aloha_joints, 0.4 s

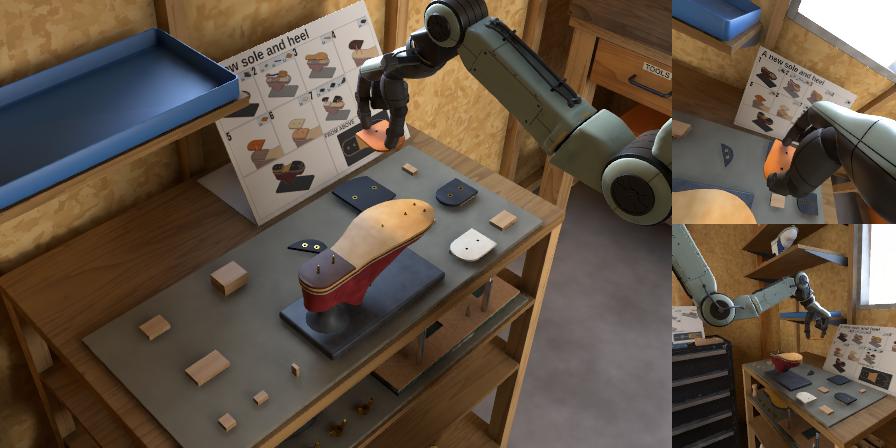R joints 9 18 96 -2 -81 18, 683 -76 1045, -1 15 -99, 91 -41 -7, 35, tips 19 20 149, 20 93 150, 8 54 76, -13 51 67. Torso joints 834. Camera 98 874 1808, 43 -62 -66, -82 -58 1
[0.158, 0.321, 1.667, -0.043, -1.405, 0.314, 0.30, 0.019, 0.020, 0.149, 0.020, 0.093, 0.150, 0.008, 0.054, 0.076, -0.013, 0.051, 0.067, 0.834]

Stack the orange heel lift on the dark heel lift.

[-0.019, 0.268, 1.702, -0.297, -1.437, 0.759, 0.17, 0.020, 0.031, 0.147, 0.020, 0.082, 0.148, 0.008, 0.054, 0.076, -0.013, 0.050, 0.067, 0.834]
